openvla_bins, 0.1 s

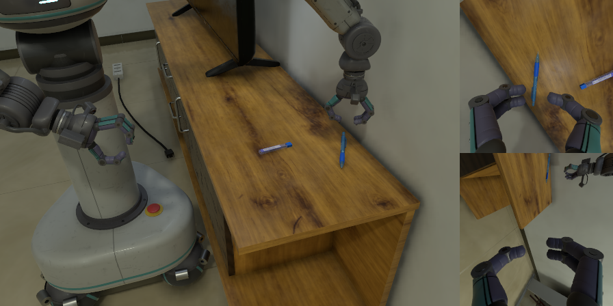R -156 -7 590, 88 36 30, 46 -76 -46, 22, tips 0 -17 84, 8 16 85, -8 16 85. L 235 -61 751, 6 82 58, -96 -10 25, 23, tips 0 18 84, 8 -16 85, -8 -16 85. Camera 493, -6 -82 -58

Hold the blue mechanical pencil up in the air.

129 135 133 128 128 128 67 128 128 128 128 128 128 128 128 128 129 135 133 128 128 128 68 128 128 128 128 128 128 128 128 128
